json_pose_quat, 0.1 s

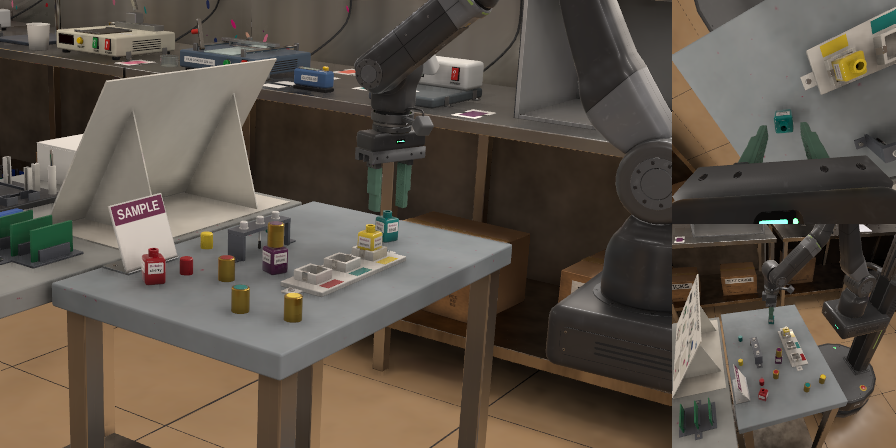R 517 -30 867, 0 0 -100, 38 92 0, 46. Base. Camera -338 1556 1330, 50 -82 -27, -85 -52 4
{"arm": {"position": [0.517, -0.030, 0.867], "rotation": [0.001, -0.194, -0.981, 0.001], "gripper": 0.046}, "base": [0.000, 0.000, 0.000]}

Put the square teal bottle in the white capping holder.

{"arm": {"position": [0.517, -0.030, 0.846], "rotation": [0.000, -0.190, -0.982, 0.002]}}
